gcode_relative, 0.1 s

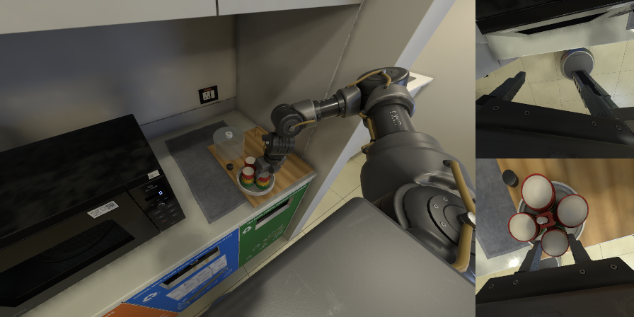R 447 -376 1027, 24 -2 -97, -7 -100 0, 51. L 351 330 1320, 0 0 -100, -34 -94 0, 110. Base. Head -32 46. Camera 118 -43 1585, 59 -37 -72, -53 -85 0

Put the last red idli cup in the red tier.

T1 G91 G1 X0.0 Y0.0 Z0.0 A0.0 B0.0 C0.0 S61.9
